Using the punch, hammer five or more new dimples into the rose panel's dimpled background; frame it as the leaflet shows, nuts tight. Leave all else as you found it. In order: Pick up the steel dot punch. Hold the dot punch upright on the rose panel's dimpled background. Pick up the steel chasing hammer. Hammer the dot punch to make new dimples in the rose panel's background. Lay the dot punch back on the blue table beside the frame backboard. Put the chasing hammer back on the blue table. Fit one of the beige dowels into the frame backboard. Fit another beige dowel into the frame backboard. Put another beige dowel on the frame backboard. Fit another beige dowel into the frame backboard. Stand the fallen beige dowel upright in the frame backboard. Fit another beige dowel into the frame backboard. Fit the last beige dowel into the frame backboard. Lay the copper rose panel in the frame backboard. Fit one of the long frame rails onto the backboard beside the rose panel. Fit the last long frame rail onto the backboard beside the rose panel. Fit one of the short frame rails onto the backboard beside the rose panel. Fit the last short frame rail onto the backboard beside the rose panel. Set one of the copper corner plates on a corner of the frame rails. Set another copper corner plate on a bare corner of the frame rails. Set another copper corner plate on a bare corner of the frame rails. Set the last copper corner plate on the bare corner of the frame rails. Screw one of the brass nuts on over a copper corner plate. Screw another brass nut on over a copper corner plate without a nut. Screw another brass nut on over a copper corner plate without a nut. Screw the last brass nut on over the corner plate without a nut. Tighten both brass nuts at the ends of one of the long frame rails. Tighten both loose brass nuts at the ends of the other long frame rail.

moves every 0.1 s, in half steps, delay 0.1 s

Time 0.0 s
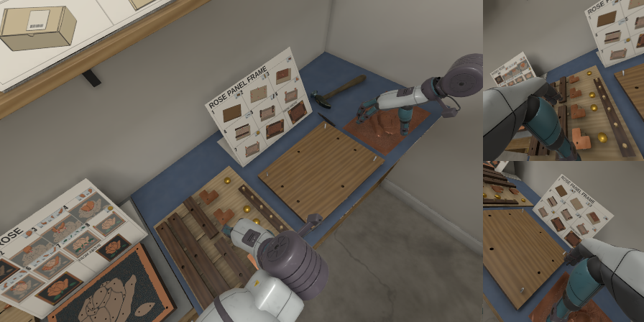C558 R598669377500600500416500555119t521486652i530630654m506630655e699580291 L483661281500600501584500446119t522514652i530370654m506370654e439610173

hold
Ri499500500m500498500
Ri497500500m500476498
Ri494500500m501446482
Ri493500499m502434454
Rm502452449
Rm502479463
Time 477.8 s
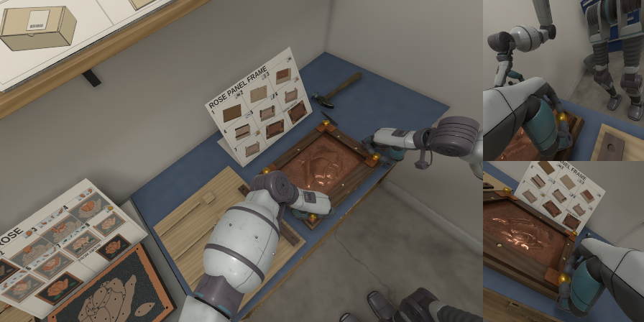C558 R595691359497600504458495591009t523537633i526578635m509555579e701669275 L528691308505600501401505514010t525463633i527422635m509445579e460609220

R500500497500604497500 L505498504497604502500
R499500498500610497500 L506498501497608502500e539488615
R499500498501612494500t502506498m500501499 L507498500497612502500t499495498i500504498m500499500
R498500497501582494500t501503499i500498499 L506498501497584502500t500498499i500502499
R499500498501538494500t500501500i500501500m500499500 L506498501498538504500t501500500i501500500m500501500
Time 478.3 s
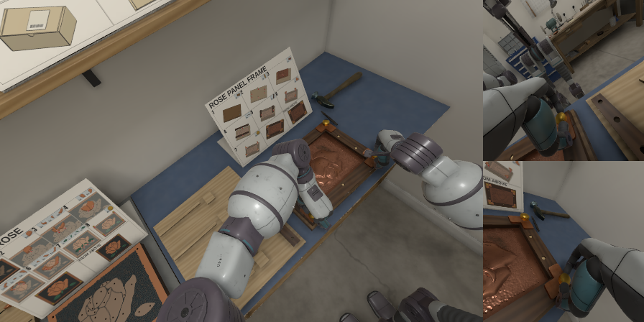C558 R595691358501600504550496586009t523537633i526578635m509555579e659680259 L529691308503600497455505589010t525464633i526422635m509444579e469607245

R500500500500478497500t500499500m500499501e537498513 L504498502500476503500t500501500i501499500m500501500e493500490
R502500503500420497500t500499500i500501500 L504498502498420501500i500499500
R502500503502392499500t500498500e670474539 L500498503500394500500t499501500i499499500e463512408
R501498502501390502500t500498500i500502500 L497498502502392499500t499502500i499498500
R500496503500396503500 L497498502502396499500t500503500
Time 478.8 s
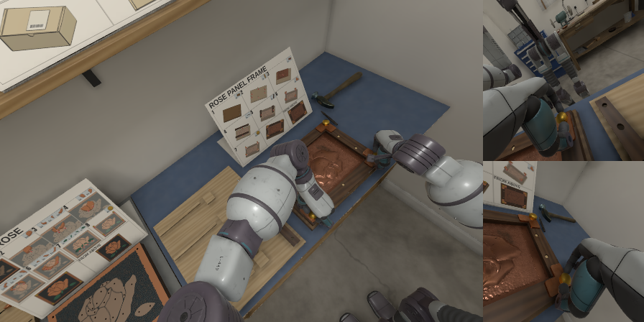C558 R595691359502600506503494600012t524534634i526580635m509555579e688675268 L529691308503600497418504557012t525465633i526420635m509445579e463609230

R500498503498400504500t500498500e650426583 L497500500500400497500e470498391
R498498504498404504500t500500499i499501500m500499506 L496500501502404496500t500501500m500500501
R500498503498408504500t500501500m500500507 L496498501503410498500t500499500i500499500m500501507
R498500501498412504500i500501500m500501509 L496500498503414498500m500500507e481486410
R500498503498418504500i500501500m500500508 L496498498504418499500m500500508
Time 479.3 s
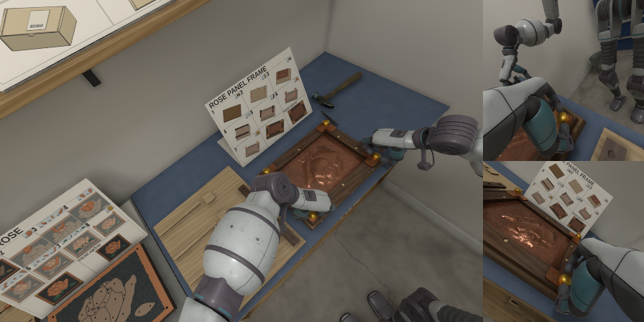C558 R594691360498600505423495564014t523533633i526582635m509554585e719652293 L529691309504600500404504471015t525467633i526418635m509446583e457607204

R500498503497428502500t501500500m500500506 L498500497504428499500m500500507e494498430
R500498503497436502500 L499500498504436499500m500500506e506520434
R498500501497438502500e499456560 L499500498502438499500
R497496502497438502500 L499498498503438500500m500500502
R498500501497438502500 L499500498503438500500
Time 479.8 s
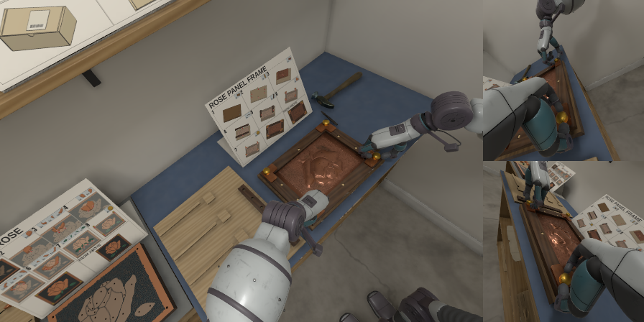C558 R594691360496600502400496505014t524534633i526583635m509554592e723637313 L528691308503600503441504419015t525467633i526418635m509446592e458611189

R497498502498438501500 L499500498503438500500
R496498501497436500500 L499500498503436500500
R497500500499426498500 L499500498501428502500t499499500
R496500498499416498500 L499500498501418502500
R496500498499408498500 L499500498502406503500
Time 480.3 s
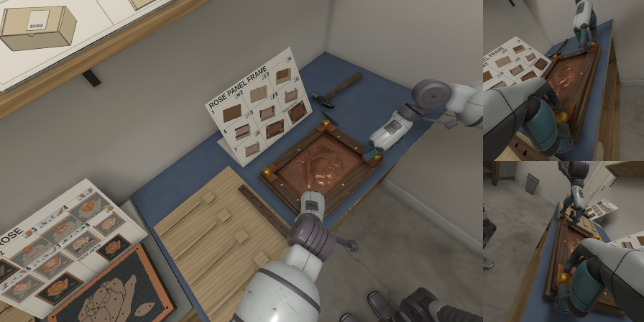C558 R593691359496600499417496445014t524534633i526583635m509554592e710635325 L527691308501600505500505400014t524467633i526418635m509446593e468628181

R496498498499396498500 L499500498501394504500
R496498498499408498500i500497500m500500501 L500498497501408504500t500497500i500503500e588602539
R496496501499448498500i501495500 L502498499501448504500t501500500i500505500
R498498501498502497500 L500500500499504506500i500502500
R500500500499562498500t500502500i500499500 L500502500498562504500t500498499i500500499m500500499
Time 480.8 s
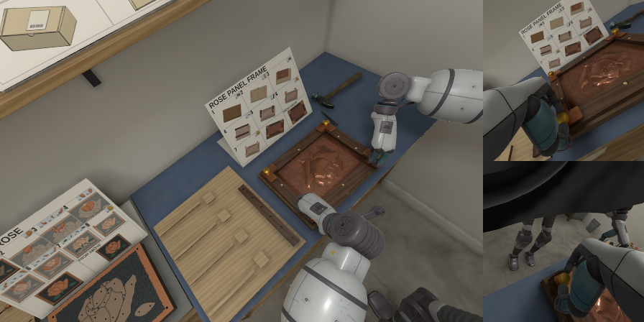C558 R593691359498600496469496405013t524534633i526579635m509554593e695634334 L527691308498600505562506422012t524466634i526421636m509446593e482646185

R503500500500596500500t500504499i500499499m500500498 L500500500498596501500t500495498i500502498m500500496e412396468
R504498502500598500500t500506498i500497498m500499496 L498496501500600500500t500493498i501504498
R504500502498592501500t501507498i501496498 L497498502500592497500m500500496
R501500502500582503500i501495498m500500496 L498500504500582497500t500495499i501505499m500500496
R500500500502572503500m500500496 L498500504500572497500m500500496
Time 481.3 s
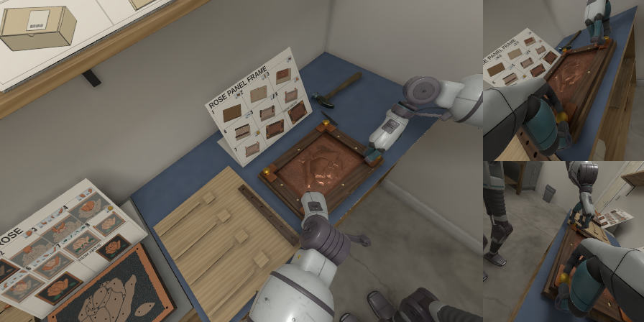C558 R593691360497600497410496457009t524536633i527578634m509553589e716635321 L528691308499600505486505401009t524463633i526421634m509446588e464621183

R500500500502566503500m500500496 L498500501500566497500m500500496
R502500499502564503500m500500496e539512452 L500500503500564497500m500500496
R502500499501564502500t501506498m500500496 L498500504499564498500i501505498m500500496
R502500499501562502500i500496499m500500496 L500500503499562498500m500500496
R500500500501562502500 L500500503499562498500
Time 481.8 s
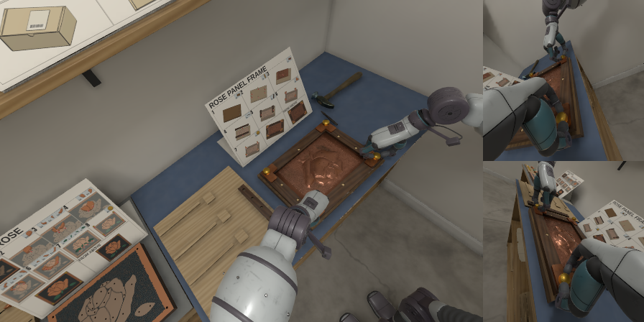C558 R594691360496600501402496517009t524537633i527578634m509554583e725638309 L528691308502600505432505427009t524463633i527422635m509446582e456608193

R499500498503566500500m500501497e486562423 L500500503499568498500m500499498
R500500497503576500500 L501500502497578500500
R502500499502584499500 L502500503497584500500
R500502497502590499500m500501499 L504500502497590500500t501494498i501506498e515512595
R500500497503596498500 L503498500497596500500
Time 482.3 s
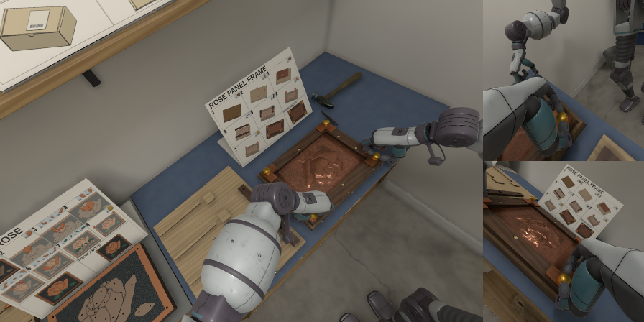C558 R594691360496600503435495576009t524537633i526578634m509555579e714659286 L529691308505600502401505487010t524463633i527422635m509445579e459609211

R500500497503602498500 L503500500497602500500e528502613
R499500498502604496500 L503500500498604501500
R500500497500606497500e331560435 L503500500497606502500e537490614
R499500496500612497500 L503500498498612504500
R498500497501602494500t501504499i500497499e338524472 L503500498498602504500t500496499i500504499
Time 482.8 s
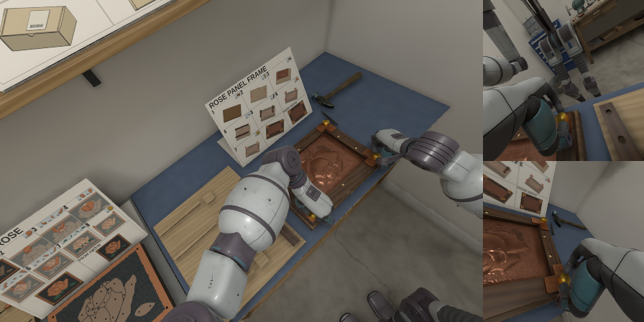C558 R595691359499600505524496597010t524537633i526578634m509556579e672679264 L529691308504600498432504573009t525463633i527422635m509445579e467609240

R498500497501562494500t500501500i500499500 L502498499497562502500t500499500i500501500
R499500498502508496500t500499500i500501500 L502498499497508502500t500501500i500499500
R501502502500446497500 L503500500498446501500e483506463
R502500503500402497500t500499500i500501500 L500500503500404500500t500501500i500499500
R502498503500390500500t500499500i500501500e671460548 L497500502500392500500t500501500i500498500
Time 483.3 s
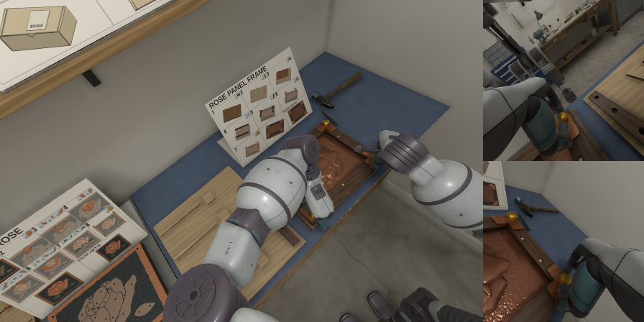C558 R595691359502600505533494594012t524535633i526579635m509556579e677678266 L529691308502600496439504579012t524465633i527421635m509445579e466609238

R500498503500394503500t500498500i500502500 L496498501502394499500t500502500i500498500
R500498503500396503500e658426577 L496498501503396498500t500502499e465500387
R500500503500398503500 L496500501502398496500
R500498503498404504500i500501500m500499504 L496500501503404498500i500499500m500500501
R498496501496410505500t500501500m500500507 L496500498503412498500t500499501i499499500m500501507e480486405
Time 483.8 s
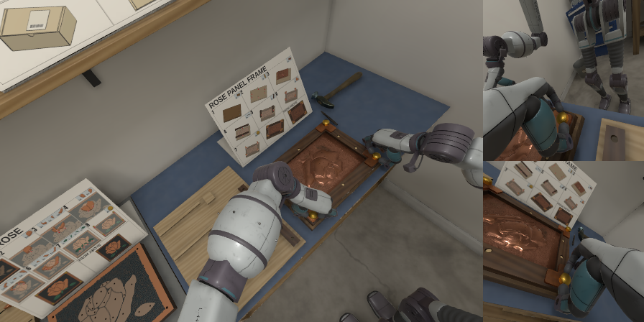C558 R594691360500600506441495580015t524533633i526581635m509556579e715658288 L529691309504600499400504494015t524467633i527418635m509445579e458609210

R498498501496420505500m500500507 L497498500503420498500m500502509
R500498503498450504500i499501500m500500508 L500498500503450498500m500501509
Rm500499506 L502500499m500500507
Rm500499505
hold
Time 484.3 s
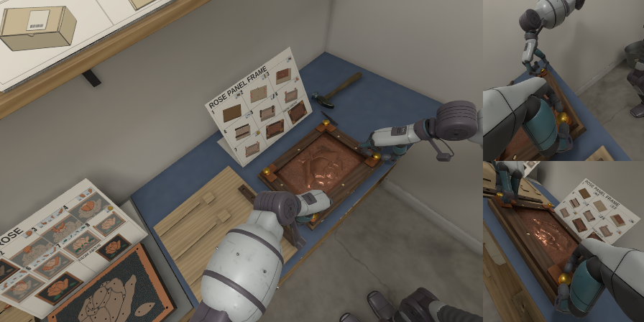C558 R594691360496600504411495545014t524534633i526583635m509554590e724644302 L528691309504600502414505450014t524466634i526418635m509446591e456607200

R500500500498494501500 L500500500502496499500
R500500500498474501500 L499500498500474500500
R500500503498452501500 L499502498500450500500e506514454
R499500506498440501500 L499502498501440502500
R500500503498436501500e487466557 L499502498501438502500e514532448
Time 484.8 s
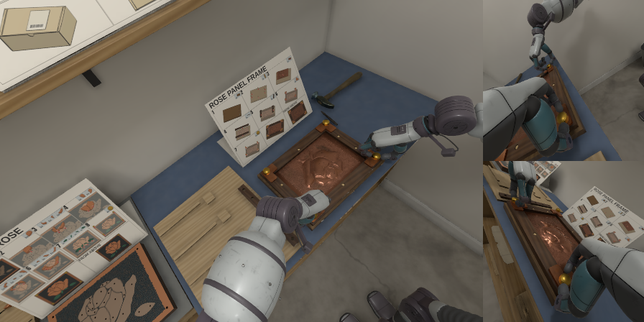C558 R594691360495600502402495522014t524534633i526583635m509554592e726636311 L528691308504600503429505430014t524466634i526418635m509446592e457609192

R498500501498436501500 L499500498503436500500m500500501
R497500500498436501500 L499502498502436499500
R496496501500436500500m500500501 L497496500501436502500
R497500500499428498500 L499500498501428502500
R497500500499416498500 L499500498501416502500
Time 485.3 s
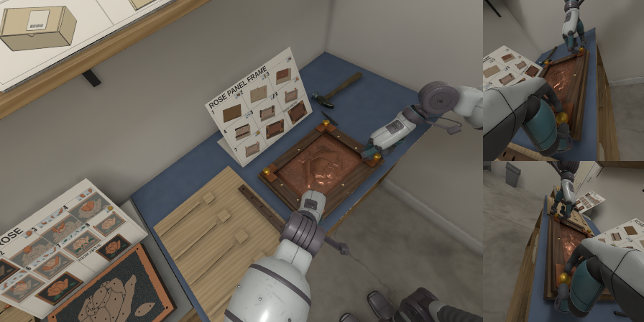C558 R593691360495600499408495462014t524534633i526583635m509554592e716633323 L528691308501600505480505402014t524466634i526418635m509446593e465623181

R496498498500406500500 L499500498502406503500
R496500498499396498500 L499500498501396504500e588612522
R496500498499402498500t500502500i500498500 L500500497500402503500i500503500
R496498501500440497500t500505500i500495500 L502498499501440504500i501505500
R500500500499492496500 L502502499499490506500i500502500
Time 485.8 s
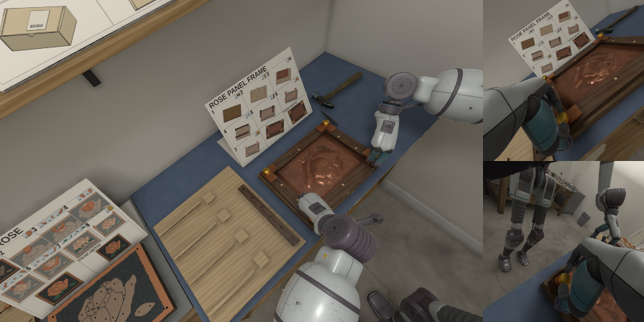C558 R593691359497600495467494406013t524535633i526582635m509554593e695633335 L527691308499600505560505420013t524466634i526419636m509446593e484648185

R502498499499552496500t500499500i500501500 L500500500498550504500t500498499i500501499m500500499
R503498500499592498500t500500499i500499499m500500499 L500500503500592503500t500495498i500502498m500500497e410398469
R503500500500598500500t501503498i501497498m500500496 L498498501500600500500t501493498i501504498m500501496
R504500502501592502500t501505498i501495498 L498498501500594497500m500500496
R502500503500584503500t501505498m500500496 L500500503499584496500t500494498i501505498m500500496
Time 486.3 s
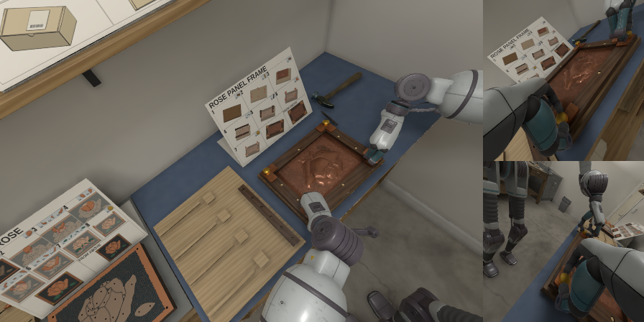C558 R593691359497600497420496440010t524536633i526579634m509554590e712633325 L528691308497600505505505400010t525464633i526421635m509447589e467627181

R501500502500574503500t501506498i501495499m500500496 L497498502499574496500m500500496
R501500502501568502500m500500496 L497498502500566497500m500500496
R503500500501564502500i500496499m500500496 L498498504500564497500m500500496
R502502499501562502500m500500496 L498498504499564496500m500500496
R502502499501562502500m500500496e522526449 L496498505498562497500m500500496
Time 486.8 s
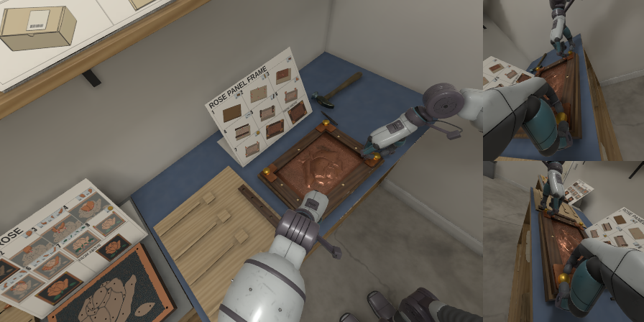C558 R594691360496600499400496502008t524537633i526578634m509554584e725633315 L528691308501600505443505418009t525463633i526422634m509446583e458610190

R502502499503562500500m500500496 L498498504499562498500
R500502500503566500500 L499498506499566498500m500499498
R500502500502574499500m500501498 L501498504499574498500
R502502499502582499500 L501498504497580500500
R502502499502588499500 L502498506497588500500m500499499e515508595
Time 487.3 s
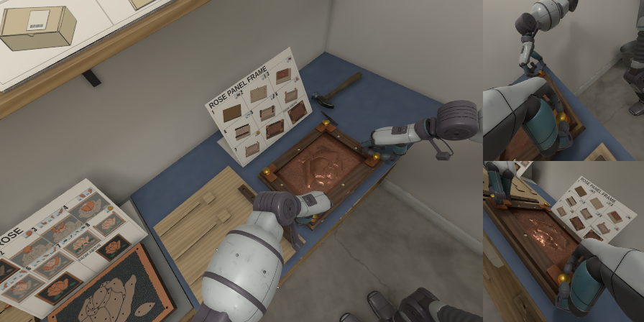C558 R594691360496600502421495561009t524537632i526578634m509555579e722650296 L528691308504600503405505468009t525463633i526421634m509445579e458610205

R502502499502596499500 L504498505497596500500
R502502499500600497500 L505498504497600500500
R499502498501604494500 L504498502498602501500e532496618
R499502498501606494500 L504498502497606502500
R499500498501610494500 L506498501497610502500
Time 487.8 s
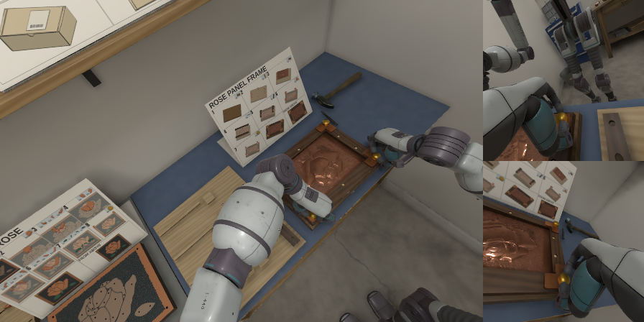C558 R595691359498600504500496600009t524537632i526577634m509555579e687674272 L529691308505600500416504554010t525463633i526422634m509444578e465610233

R499500498499606496500t501504499i500497499e330534468 L506498501497606502500t499496499i500504499e539484600
R498500497499570496500t500502500i500499500 L506498501498570504500t500498500i500501500
R499502498501520494500t500500499i500501500 L506498501498522504500t500500499i500499500
R501502502502458496500t500499500 L504498502498458501500t500501500
R501502504500408497500i500501500e640476532 L502500503498408501500t500501500i500499500e472514428
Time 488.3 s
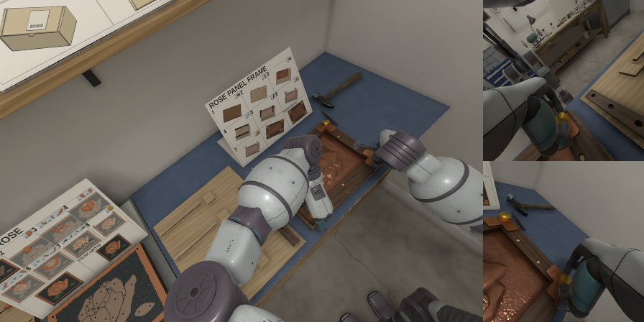C558 R595691359502600504553495585010t523536632i526578634m509555579e670678268 L529691308502600497458504590011t526464633i526421635m509444578e469609243

R502500503500390500500t500498500i500501500 L498500501500392500500t500501500i500499500
R502498503500392503500t500498500i500502500e670438559 L498498501500394497500t500502500
R501500502500396503500 L497500500500396497500i500499500
R500500503500398503500t500499500 L496500501502398499500e467494388
R498498501498402504500m500500501 L496500501503402498500
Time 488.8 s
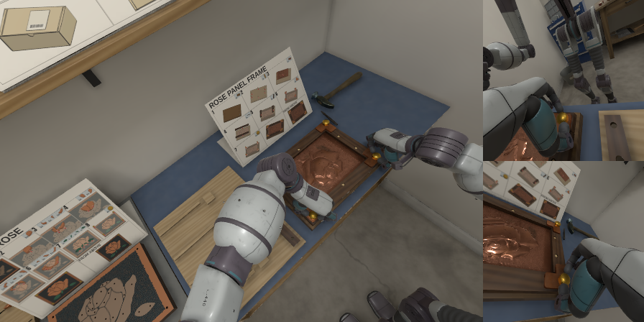C558 R595691360500600505460495591014t524533633i526581634m509555579e710661285 L529691308503600498401504516014t525466633i526419635m509444578e460610216

R500496503498408504500t500501500i499501500m500499507 L497498500503408498500i500499500m500501503
R498498504498412504500m500500507 L496498498503414498500t499500500m500501507
R500500503496422505500i499502501m500500507 L499498498503424498500m500500507
R501498504496432505500i500501501m500500507 L499500498503432498500m500500508e502510432
R500500503498436504500 L499500498504436499500m500500507
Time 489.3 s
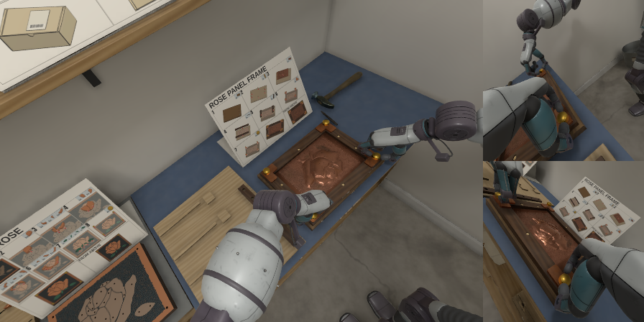C558 R594691360496600503406496535014t524534633i526582635m509555587e727636310 L528691309503600502419504441015t525467633i526418635m509445585e457609195

R498500501498438501500t500500501 L498500497503438500500m500500506
R498500501498438501500e476480545 L500498497503438500500
R498498501498436501500m500500501 L500500497503436500500
R497500500498434501500 L499500498503436500500i500499500
R496498501497428500500 L500500500503430500500
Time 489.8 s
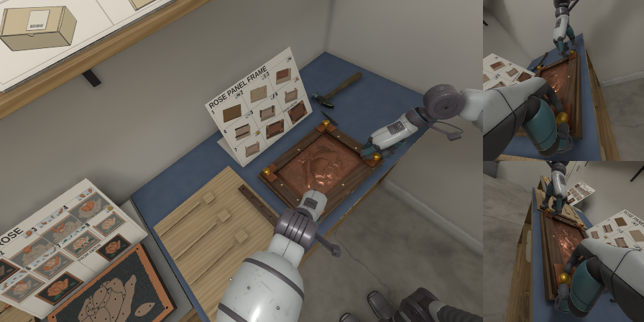C558 R594691360495600500403495477014t524534634i526583635m509554592e720631322 L528691308502600504466505406015t524467633i526418635m509445592e462618183

R496500498499418498500m500500501 L499500498501418502500
R496500498500410500500 L499500498501408502500
R497500500499398498500 L500500497502398503500
R497498500499396498500t500502500i500498500 L502500496501396504500t500498500i500501500
R497496500499430498500t500505500i500495500 L502498499500430503500t500495500i500505500
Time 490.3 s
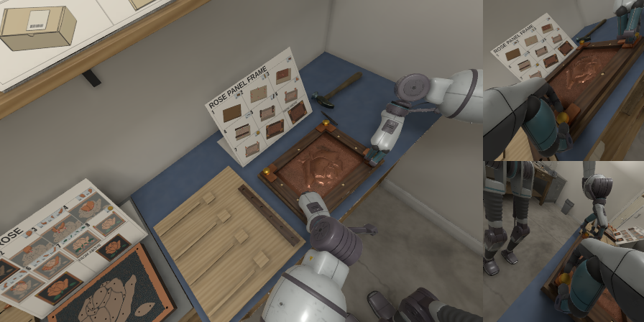C558 R593691359497600496451495413014t524534634i526582635m509554593e698632335 L527691307499600505546505411015t524467633i526417635m509445592e482645183

R497498500499478496500 L503498500500480503500
R500500500499540496500t500500499i500500499 L500500500499540506500t500501500i500505500e456456487
R500500500499588498500t501501498i501498498m500500498 L498500501501588504500t500500499i500500499
R504500502500600500500t501504498i501496498m500499496 L498500501500600500500t500497498i500502498m500500497
R504498502501594502500t502506498i501495498 L498500501499594498500t500493498i501503498m500501496
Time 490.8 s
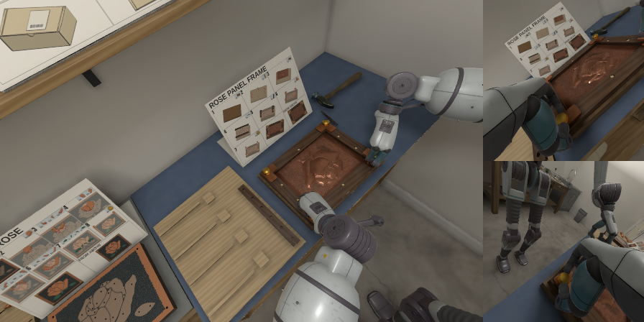C558 R593691359498600496434496425011t523535633i526579634m509554592e708632329 L527691308497600505526506404012t524466633i526421635m509445592e472634181

R503500500500586503500t501506498i500495499m500500496 L498500501500586497500e433402510
R503500500500576503500t501506498m500500496 L500498503500576497500t500495499i501505499m500500496
R503500500501568502500m500500496 L500498503499568496500m500500496
R501500502501564502500m500500496 L500498503499566496500t500495498m500500496
R501500502502562503500t501506498i501495498m500500496 L500500503500564497500t500494498i500505498m500500496
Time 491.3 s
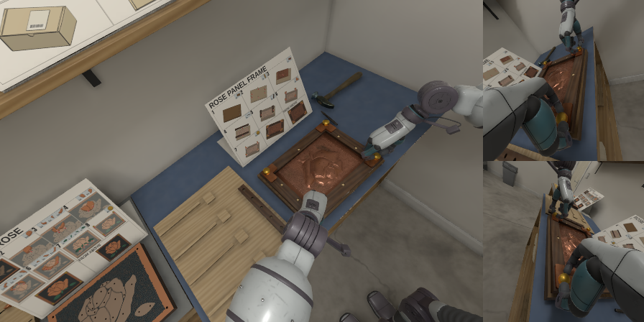C558 R594691360496600499401496489008t524537633i526578635m509554585e724630319 L528691308501600505455505411009t524463633i527422635m509446586e459613187

R502500499502562503500m500500496 L500500503499562498500m500500496
R502500499501562502500 L500498503499562498500
R500502500500562500500m500501497 L501498504499564498500i501506498m500499497
R499502498502570499500e479576424 L501500504499572498500
R502500499502580499500 L502500503499582498500
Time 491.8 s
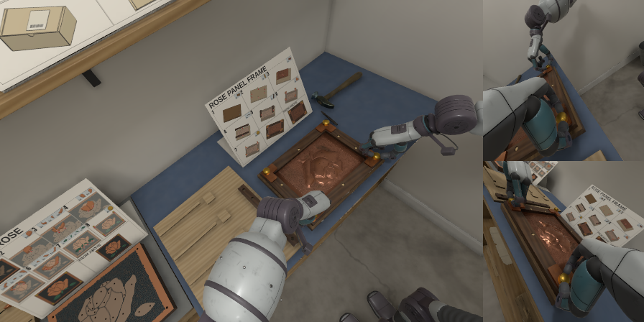C558 R594691360495600501411495546009t524537633i527577634m509554580e726641304 L528691308504600504413505451009t524463633i526422635m509445580e457609200

R502502499502588499500 L502498503497588500500
R500502497502594496500 L504500502497594500500
R500502497502598496500 L504500502498600501500e525506613
R499502498500602497500 L503500500498602501500
R499502498499604496500e343580434 L503498500497604502500e535492616
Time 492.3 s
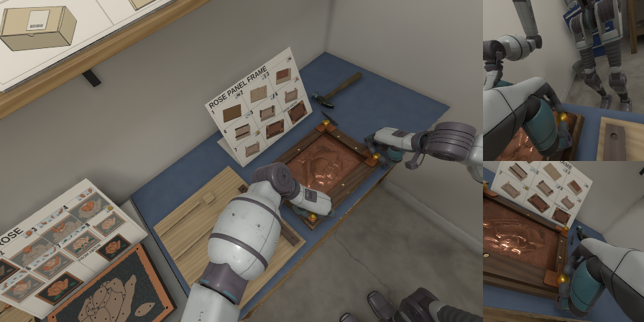C558 R595691360497600504477495597009t523537633i527577634m509555579e700668279 L529691308505600500406505534009t524463633i526422635m509445580e463611225

R499502498501608494500 L504498499497610502500
R498502497501610494500t501505498i500497499m500501499e324542465 L504500499498612504500t501495498i501504498m500499499e541482606
R496502495498578494500t501503499i500499500m500501500 L503500500497578502500t500498499i500502499m500500499
Rt500501500i500501500m500499500 L503498500497532502500t499500500i500499500m500501500
R498502501499472496500t500499500m500499501 L503500500498472501500t500501500m500501501
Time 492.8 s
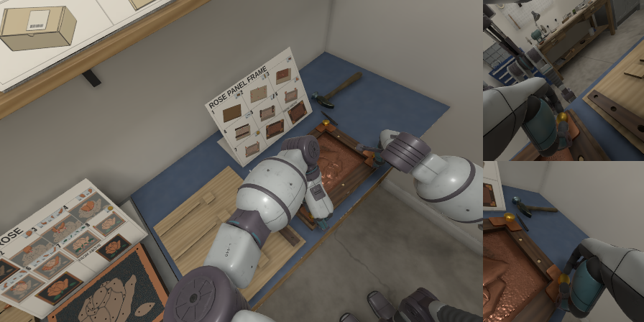C558 R595690359501600505557495582010t523536633i526577635m509556579e667678270 L529691308503600496462504592010t524463633i526421635m509444579e470608245

R501502504500420497500i500501500e623476529 L502500503498420501500t500501500
R502502503500394500500t500498500i500501500 L498500501498396501500t500502500i500499500
R502502503498390501500t500498500i500503500e668440553 L497498502500394500500t500503500i500498500e462506397
R500502503500394503500t500498500 L498500501503396498500
R498500501500396503500 L496500501503398498500
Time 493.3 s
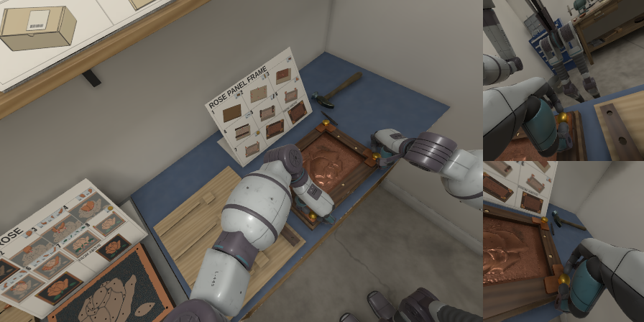C558 R595691360501600506483495598013t524534633i526580634m509555579e704666282 L529691308503600498408504540014t524467633i526419635m509445580e462611224

R498498501498400504500t500499500e626392594 L494500499502400496500t500499500i499498500m500501506e473494388
R498498501498406504500t500501500m500500504 L494500499503406498500m500500507
R498500501498410504500i499501500m500500507 L497500500503412498500m500500508
R500500503497432502500i499501501m500500507 L499498498503434498500m500500507
R502498506497468502500m500500508 L499498498503468498500
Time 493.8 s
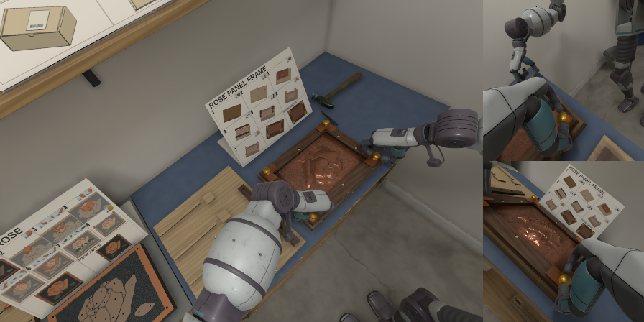C558 R594691360497600504414495551014t524534633i526581634m509554585e726639306 L528691309504600501410504456015t524466633i526417635m509446588e457609200

Rm500500506 Lm500500503
hold
hold
Re497510490
Re489532471
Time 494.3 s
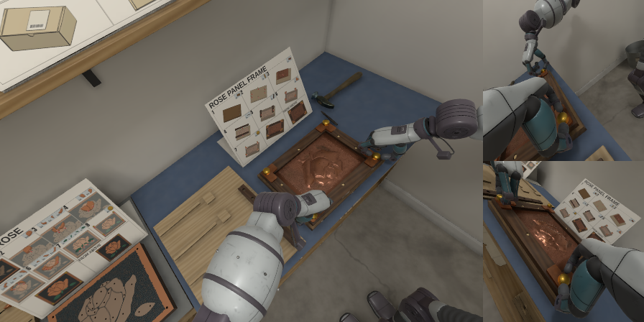C558 R594691360496600503411495544014t524534633i526582635m509554592e727639306 L528691309504600503414505449014t524466633i526417635m509446592e457609198

Re479546458
Re474552454
Re470550452
Re467552452
Re463550453
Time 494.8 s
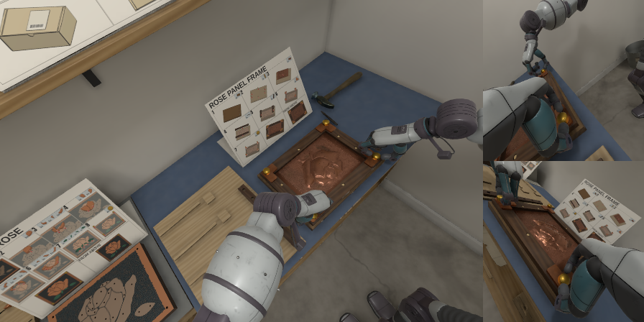C558 R594691360495600502410495544014t524534633i526582635m509554592e720652294 L528691309504600503414505450014t524466633i526417635m509446592e457609198

R500502500e459550451
Re455546451
Re459540458
Lm500500501
R500502500
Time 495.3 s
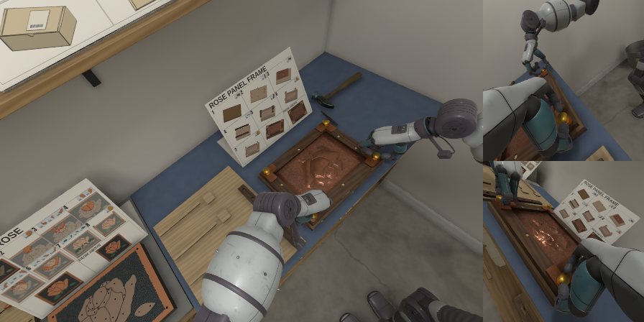C558 R594691360495600502410495544014t524534633i526582635m509554592e710662284 L528691308504600503414505450014t524466633i526417635m509446592e457609198

hold
hold
Rt501500500
R500500500500496500500 L500500500500496500500
R500500500501476502500 L500500500500476500500
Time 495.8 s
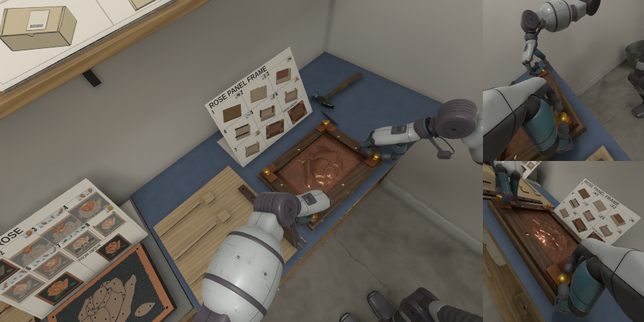C558 R594691360496600502410495544014t524534633i526582635m509554592e710662284 L528691309504600503414505449014t524466633i526417635m509446593e457609198

R499502498501454502500e521468552 L499502498500454500500e507514455
R497502500500442500500 L499500498500442500500
R497500500500438500500 L498502497500438500500
R498498501500436500500e494466569 L497500500503436500500
R497500500497436500500m500500501 L499502498503436500500
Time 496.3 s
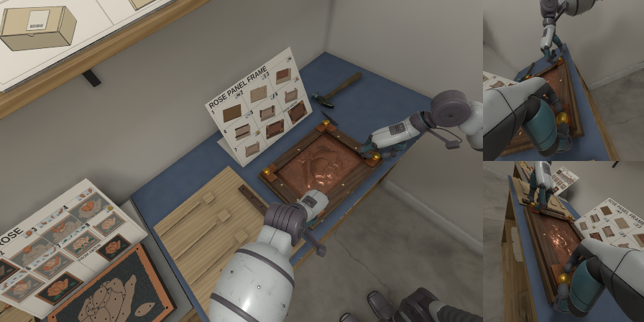C558 R594691360495600501400495499014t525534633i526582635m509554592e713652301 L528691308503600504446505416014t524466633i526417635m509446593e459614187

R497500500497436500500 L499498498501436502500
R498500501499430498500i500501500 L499498498501428502500
R497500500499418498500t499500500 L499500498501418502500
R496498498499408498500e426482574 L499500498502408503500
R496498498499396498500 L500500497502396503500
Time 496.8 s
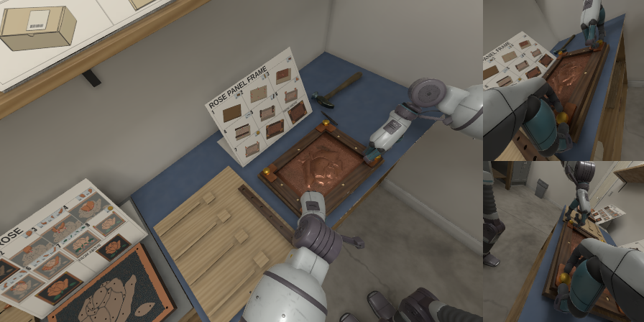C558 R593691359496600498423496436015t524534633i526583635m509554592e701646319 L527691308500600505511505401014t524466633i526417635m509446593e472634180

R498500497499398498500t500502500i500498500 L500500497501398502500t500498500i500502500
R497498500499436498500t500501500i500495500e445476550 L502498499500434503500t501500500i500505500
R498498501498486497500t501500500 L502498499499484506500
R501498502499546498500t500501500i500499500e539502482 L500500500499546506500i500500499
R502500499500590500500t500503499i500498498m500500499 L500502503500590503500t500497499i500500499m500500499
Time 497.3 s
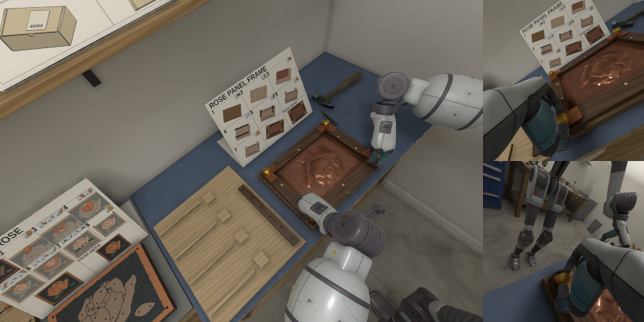C558 R593691359499600496463496407012t524534633i526580636m509554592e693643327 L528691308497600505558506419012t524466633i526421635m509446593e482645183

R504500502498600501500t500505499i501496498m500499496 L498498501500600500500t500494498i501503498m500500496e407386474
R504500502500594503500t501506498i501495498 L498498501500594497500t500493498i501506499
R502500503500586503500m500500496 L497498502500586497500m500500496
R503502500501574502500t501506498i501496499m500500496 L498500501499574496500t500495499m500500496
R503500500501566502500m500500496 L500500503499566496500i501505498m500500496
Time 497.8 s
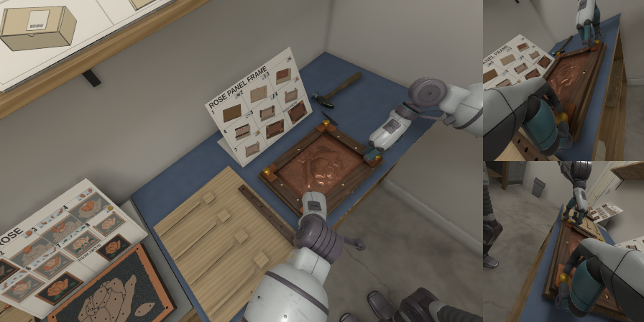C558 R593691360496600498406496466008t524537632i527578634m509554588e713646311 L528691308499600506477505403009t525463632i526422635m509446588e463620183

R502502499501564502500m500500496e531524438 L500500503499564496500t500494498m500500496
R502502499501564502500i500495498m500500496 L498500504500564497500m500500496
R502502499501564502500 L498502504499564498500m500500496
R500502500503564500500m500500497e494544425 L500500503499564498500
R500502500503568500500 L500500503499568498500m500499497
